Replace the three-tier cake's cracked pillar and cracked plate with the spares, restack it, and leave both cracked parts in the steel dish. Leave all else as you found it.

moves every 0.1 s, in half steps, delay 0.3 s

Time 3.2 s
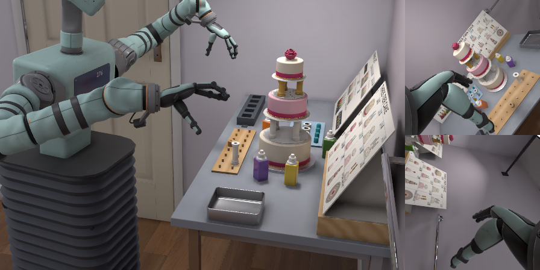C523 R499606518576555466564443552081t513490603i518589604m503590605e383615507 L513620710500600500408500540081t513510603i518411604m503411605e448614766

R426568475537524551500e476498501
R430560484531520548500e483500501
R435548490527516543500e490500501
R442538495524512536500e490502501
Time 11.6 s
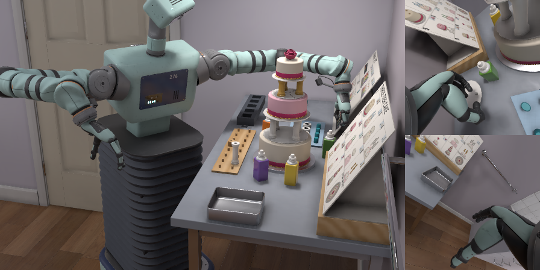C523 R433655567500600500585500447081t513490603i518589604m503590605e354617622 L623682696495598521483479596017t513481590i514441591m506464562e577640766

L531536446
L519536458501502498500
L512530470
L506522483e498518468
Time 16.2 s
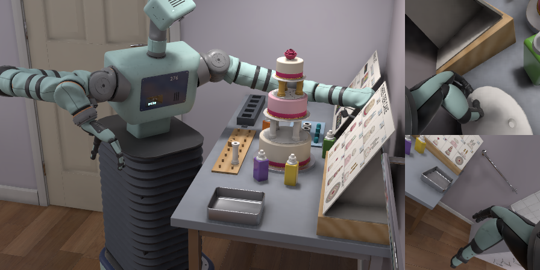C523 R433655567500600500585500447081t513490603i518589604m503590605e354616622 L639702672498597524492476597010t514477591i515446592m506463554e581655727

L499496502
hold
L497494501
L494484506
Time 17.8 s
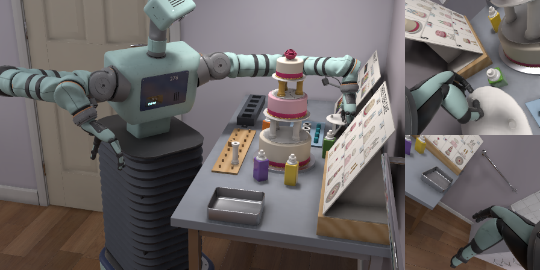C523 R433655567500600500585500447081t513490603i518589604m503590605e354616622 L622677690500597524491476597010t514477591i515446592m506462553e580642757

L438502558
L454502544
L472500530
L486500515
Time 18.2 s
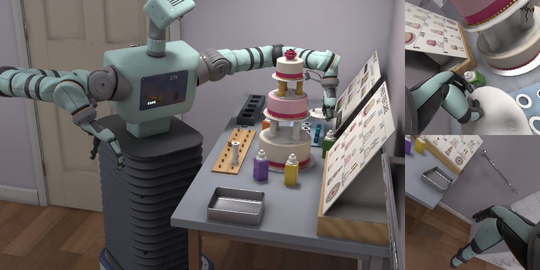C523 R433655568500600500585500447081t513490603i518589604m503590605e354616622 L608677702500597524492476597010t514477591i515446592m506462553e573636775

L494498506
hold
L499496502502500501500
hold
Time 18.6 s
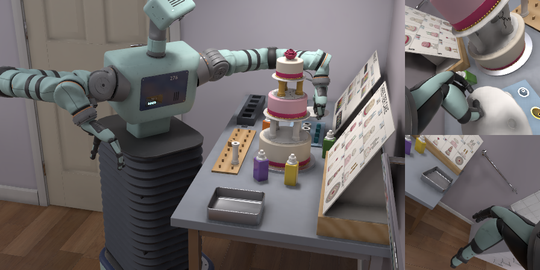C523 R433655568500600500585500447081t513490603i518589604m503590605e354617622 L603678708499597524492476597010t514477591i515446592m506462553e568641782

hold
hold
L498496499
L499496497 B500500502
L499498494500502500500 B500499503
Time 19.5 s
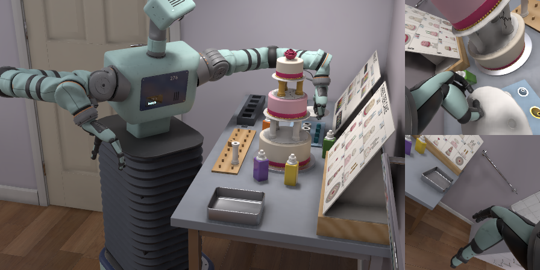C523 R434655567500600500585500447081t513490603i518589604m503590605e354617622 L603678708498597525492475597010t514477591i515446592m506462553e568640782

L500496481500504500500 B500498510
L499496478500504500500 B499498511
L502496478500504500500 B499497512
L500496477498506499500 B500496514
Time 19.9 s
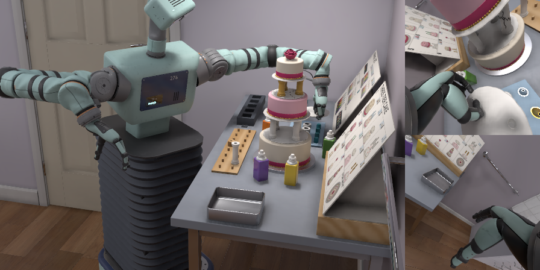C523 R436655567500600500586500449081t513490603i518589604m503590605e356617619 L603678708498597524492475597010t514477591i515446592m506462553e568638782

L501496472498506499500 B500496515
L500496469500506500500 B500496516
L500496469500506500500 B500496516
L503496469498508499500 B499496517
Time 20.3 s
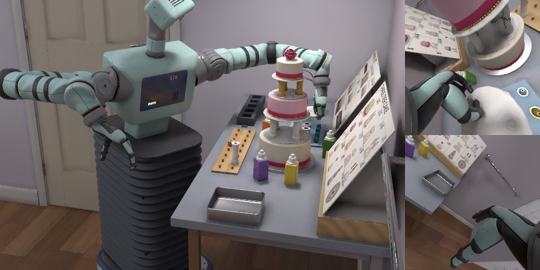C523 R441655566500600500588500452081t513490603i518589604m503590605e358617615 L603678708498597525492475597010t514477591i515446592m506462553e567635782

L504496467498508499500 B499496519
L501496468498506499500 B500495520
L502496463498506499500 B500495520
L502496459499508502500 B500495521
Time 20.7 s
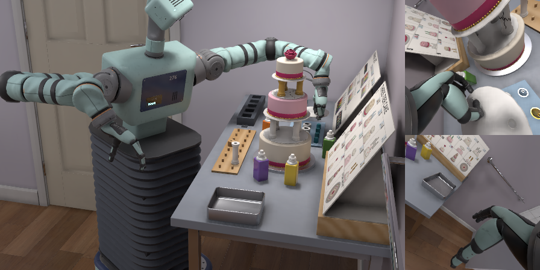C523 R447655565500600500590500457081t513490603i518589604m503590605e362617610 L603678707498597525492475597010t514477591i515446592m506462553e566631782

L502496459500510500500 B500495522
L502498459498510499500 B499495522
L502496459498508499500 B499494522
L502496459500508500500 B500494523
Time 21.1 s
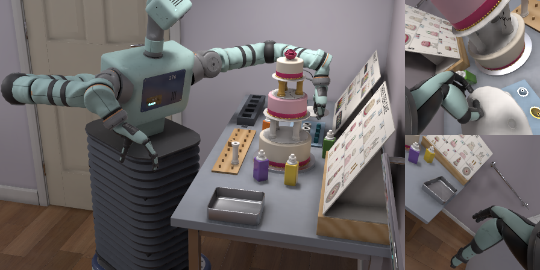C523 R455655564500600500593500463081t513490603i518589604m503590605e368617604 L603678708498597525492475597010t514477591i515446592m506462553e565635781

L502496454500510500500 B500494524
L504498453498510499500 B499494524
L502498454499510497500 B499494524
L503496457501510498500 B500494524
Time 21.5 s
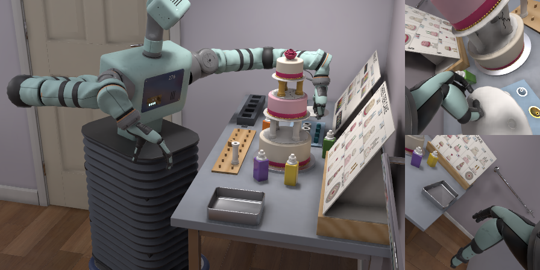C523 R464655564500600500595500469081t513490603i518589604m503590605e374616598 L602678708498597525492475597010t514477591i515446592m506462553e563641779

L503494457500508500500 B500494524
L502496454498508499500 B499495525
L502498454498510499500 B499495525
L504496455498510499500 B500494524
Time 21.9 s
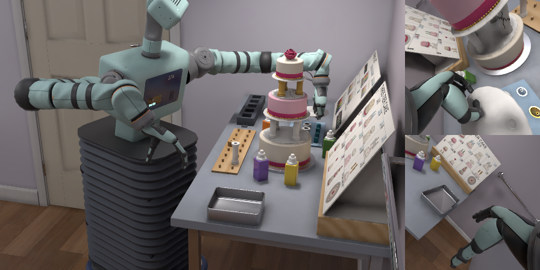C523 R473655565500600500597500476081t513490603i518589604m503590605e381616591 L602678708498597525492475597010t514477591i515446592m506462553e561644777

L502496454500510500500t502495498 B500494524
L502498454501510498500 B500494524
L501496456499508497500 B499494523
L502496459498508499500 B499494522
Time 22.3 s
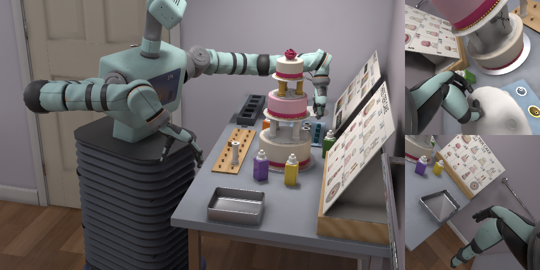C523 R483655566500600500599500484081t513490603i518589604m503590605e389616586 L603678709498597524492476597010t514477591i515446592m506462553e558647775

L501496461500508500500 B500495522
L504496460500508500500 B500495522
L505498461498508499500 B499495521
L503496462498508499500 B499495520
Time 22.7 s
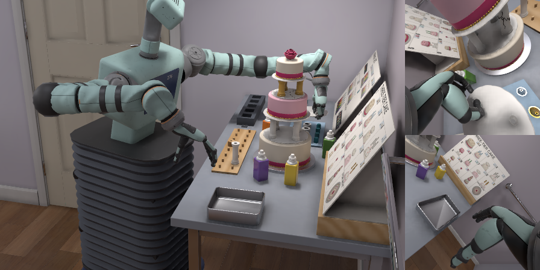C523 R492655568500600500600500491081t513490603i518589604m503590605e396616581 L602678708498597524491476597011t516477591i515446592m506462553e555648772

L499496464501508498500 B500495519
L500496467501508498500 B500495519
L503498469500506500500 B500496518
L502496471498506499500 B500496517
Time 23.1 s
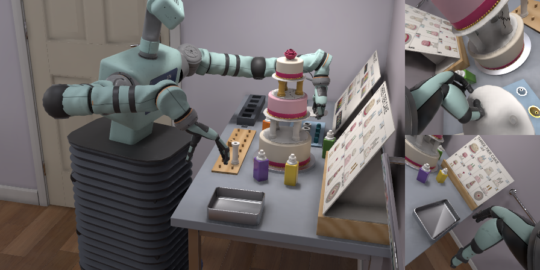C523 R500655570500600500600500497081t513490603i518589604m503590605e404616577 L603678709497597524491476597011t516477591i515446592m506462553e553648769

L501496472498506499500 B500496516
L501496475500506500500 B499497514
L501496475500506500500t499495497 B499497513
L499496478499504497500 B500497512
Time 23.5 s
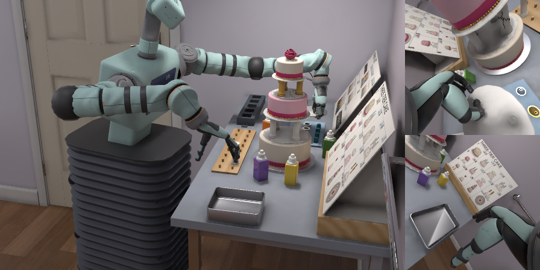C523 R507655572500600500600500503081t513490603i518589604m503590605e410616574 L602678709498597524491476597011t516477591i515446592m506462553e550647767

L500498481501504498500 B500497511
L502498482500504500500 B500498510
L500496486500504500500 B500498509
L499496490 B500498507
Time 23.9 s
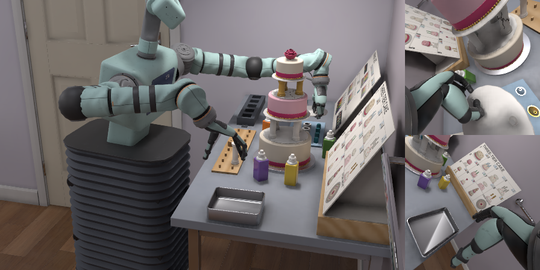C523 R511655574500600500600500507081t513490603i518589604m503590605e415616572 L602678709498597524491476597010t515477591i515446592m506462553e548647765

L498496492 B500498506
L498496492498502499500 B500499505
B500500503
L498496499
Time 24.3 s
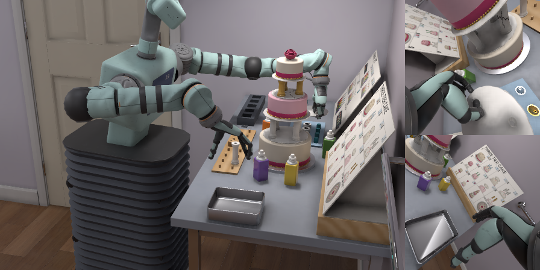C523 R515655575500600500600500510081t513490603i518589604m503590605e418616570 L602678709498597525491475596010t515477590i515446592m506462553e547646763

B500500501
hold
hold
L485494505
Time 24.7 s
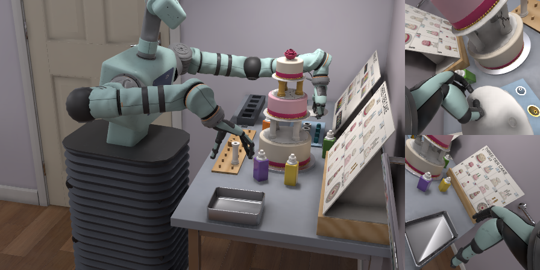C523 R516655576500600500599500511081t513490603i518589604m503590605e420616570 L602678709498597524491476597010t515477590i515446592m506462553e546646763

L470492510500498500500
L449488518500496500500
L428484526500494500500
L413482530499492502500
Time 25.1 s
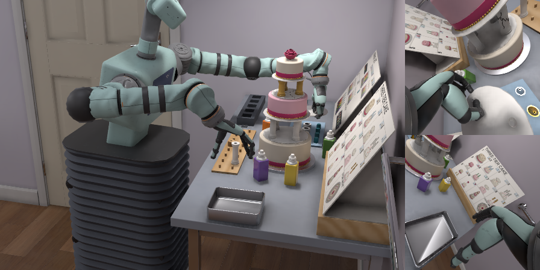C523 R516655576500600500599500511081t513490603i518589604m503590605e420616570 L601677710498597524490476597010t515477590i515446592m506462553e546646764

L403482531499492502500
L399480529501492503500
L400480525500492504500
L399482515500490504500
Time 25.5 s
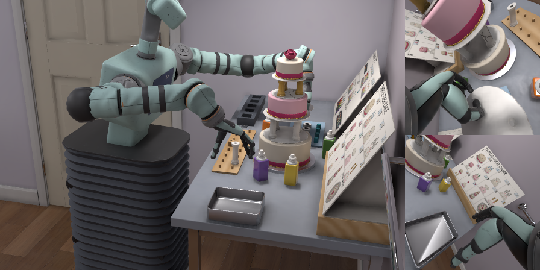C523 R516655576500600500599500511081t513490603i518589604m503590605e420616570 L587675714498597524486476596010t515477590i515446592m506462553e542648780

L397484502500488504500
L399486484500484504500e490484515
L405490467501482503500
L414492449501482503500
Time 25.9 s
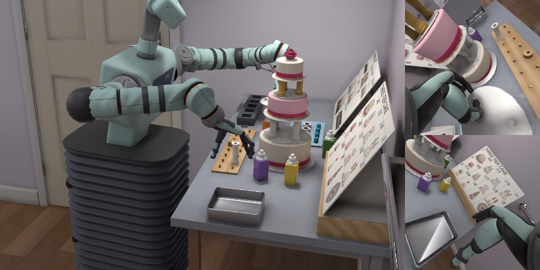C523 R516655576500600500599500511081t513490603i518589604m503590605e420616570 L565671719497597524480476595010t515477590i515446592m506462553e535643795

L422496432499480502500
L433498423499478502500
L441500416499478502500
L447500411499478502500e542494394
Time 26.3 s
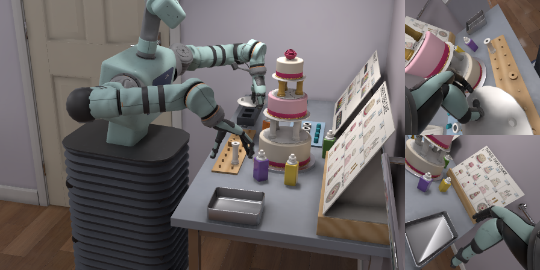C523 R516655576500600500599500511081t513490603i518589604m503590605e420616570 L544670713493597524468475591010t515477590i515446592m506462553e535639795

L451498408497478501500e535492387
L458498405497478501500e525486384
L465498405498480499500e514482384
L471498402498480499500e504482384
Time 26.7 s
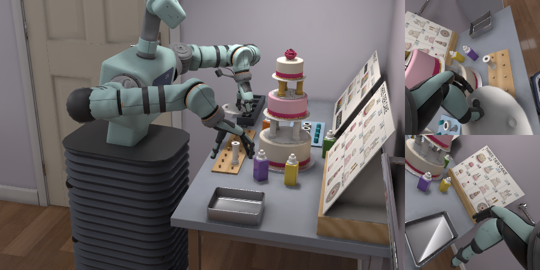C523 R516655576500600500599500511081t513490603i518589604m503590605e420616570 L531670694488597522453475585010t515477590i515446592m506462553e545636775

L477498401497478501500e494484388
L484498401497480501500e486488394
L490496399498480499500e478490399
L490496399498480499500e471494402
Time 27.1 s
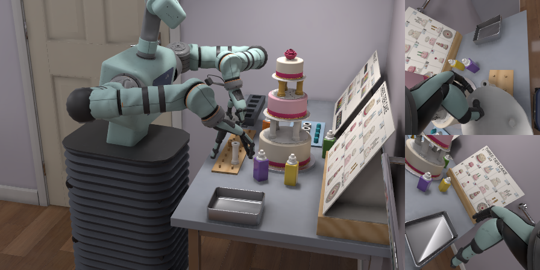C523 R516655576500600500599500511081t513490603i518589604m503590605e420616570 L523670673485597520440475576010t515477590i515446592m506462553e548632749

L491498400497480498500
L492506403497480498500
L494516407496482500500
L499534422496486500500
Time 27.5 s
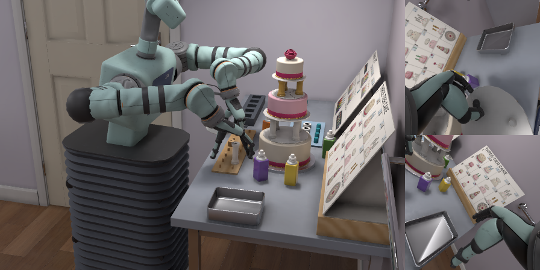C523 R516655576500600500599500511081t513490603i518589604m503590605e420616570 L520671650482597518429474566010t515477590i515446592m506462553e543628726

L503552438497488498500
L505566458498492499500
L509572475498496499500
L508574484
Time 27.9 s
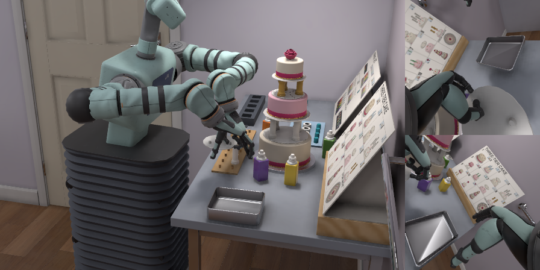C523 R516655576500600500599500511081t513490603i518589604m503590605e420616570 L519675630480597515421475556010t515477590i515446592m506462553e533630708

L507574488496498500500
L504564493t499496499i501507497
L503550499t500497499i501505498
L501534503t500499499i500502499
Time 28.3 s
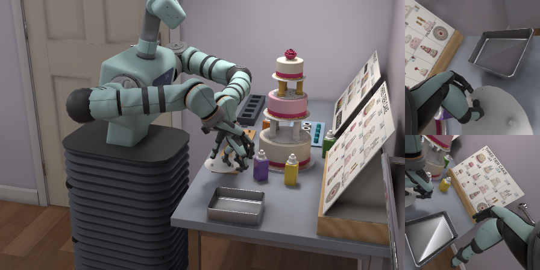C523 R516655576500600500599500511081t513490603i518589604m503590605e420616570 L521691622480597514419475552010t515477590i515446592m506462553e528640702

L500522504t500500499i500499500
L498508503500500500500t500501499i500499500
Lt500502500i500498500
Lt500503500i500498500
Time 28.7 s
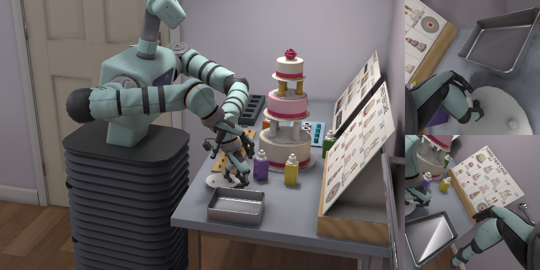C523 R516655576500600500599500511081t513490603i518589604m503590605e420616570 L522703621479597513418476552011t514477591i515446592m506462553e526647702

Lt499506501i499494500m500500501
Lt499506500i499493500m500501505
Lt499504500i499495500m500500505
Lm500500505
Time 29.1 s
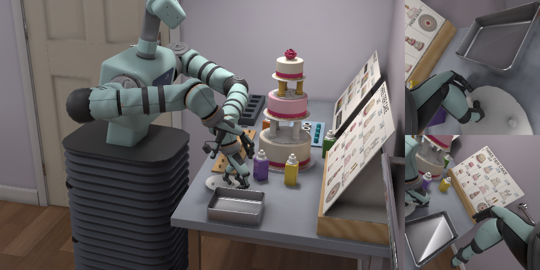C523 R516655576500600500599500511081t513490603i518589604m503590605e420616570 L521705621479597513418476552014t514479591i515443592m506462553e526648701

Lm500500505
hold
Lm500500503
L500496504
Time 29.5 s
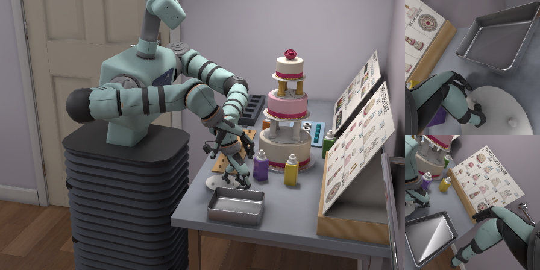C523 R516655576500600500599500511081t513490603i518589604m503590605e420616570 L522705621479597513418476552022t513485591i513437592m506463558e526648701

hold
hold
hold
R496490502 L498490503
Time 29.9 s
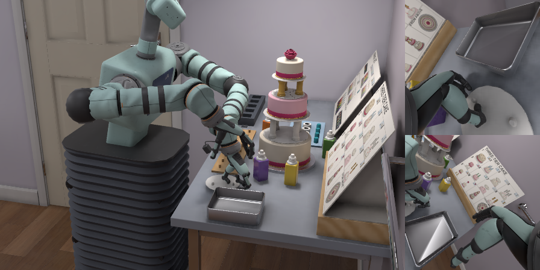C523 R516655576500600500599500511081t513490603i518589604m503590605e420616570 L522705621479597513418476552022t513485591i513437592m506463562e526648702

R495474504e500498496 L498474503499500497500e487496501
R493456503499500497500e501492494 L498456503e476484504
R492444505e501488494 L497446505e472470504
R493446503e509486494 L495446504e473470502
R499452502e512484496 L499452502e472474499
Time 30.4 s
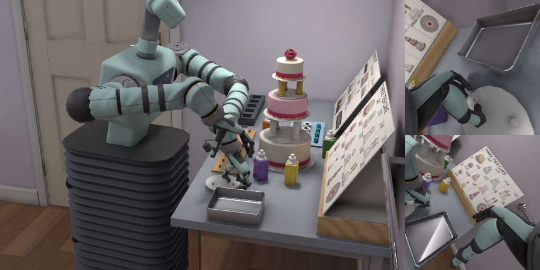C523 R516653576500600500599500511081t513490603i518589604m503590605e420615570 L522702621480597513418476552022t513485591i513437592m506463562e526647702

R502462501e511484497 L502462501e472478499
R503470502499500502500e508482498 L501470503e471484501
R502480504e507482500 L500480504499500502500e467490500
R501492503 L498494503e475504499
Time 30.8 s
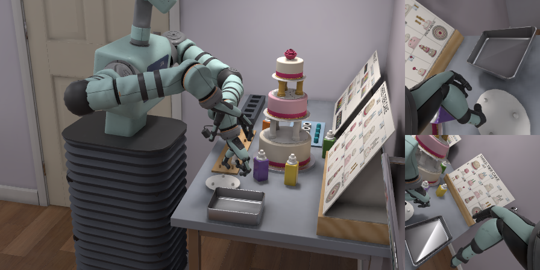C523 R515641576501600500599499511081t513490603i518589604m503590605e420610569 L521691621480597513418477552022t513485591i513437592m506463562e520641703

R497498501500500500500 Le490508496
R499500502
hold
hold
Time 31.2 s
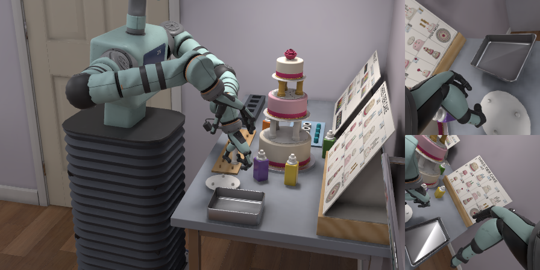C523 R516637576500600499599500511081t513490603i518589604m503590605e421607569 L522687621479597513418476552022t513485591i513437592m506463562e514638704

R498494515t500504501i500496501m500495500 L491484511t500504500i500496499e510488504
R500496531500498500500t500510501i500490501m500490500 L484470518498504499500t499509503i499490503e523476512
R504498550500496500500t500511501i500488501m500488500 L477452533498510499500t499513509i499485510e541460525
R510502567500494500500t500513500i500488500m500488500 L470436548498514499500t500514512i500483513e548458537
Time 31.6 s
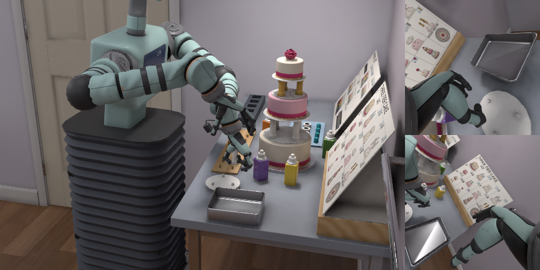C523 R516638576500600500599500511081t513490603i518589604m503590605e421607569 L522687621479597513418476552022t513485591i513437592m506463562e514639704

R512502578500494500500t500511500i500489500m500488500 L470430564498518499500t499516510i500486509
R512502583500494500500t500512500i500489500m500488500 L473430577497520498500t503514504
R511502585500494500500t500504500i500498500m500499500 L482438590496524500500t500509501i500495500
R511502585501494498500t500513499i500493499m500497499 L489448597497526501500
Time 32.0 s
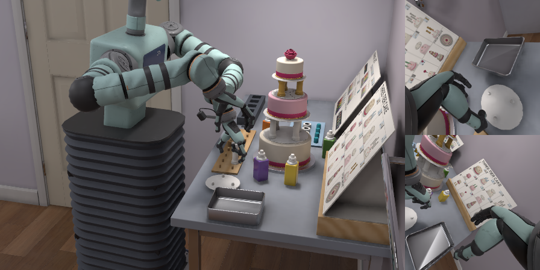C523 R517639586500600500599500514064t513501605i518577605m504578605e424609569 L517678628482598512421478558042t513497599i512421601m506463562e523632710

R511504585501494498500t500503500i500497500m500496500 L498460602498528499500
R510504582500494500500t500504500i500495500m500495500 L504470606497530498500
R512502583500494500500m500496500 L509476607497530498500e523514611
R511502585500492500500t500509498i500494499 L511478608497528498500e512518613
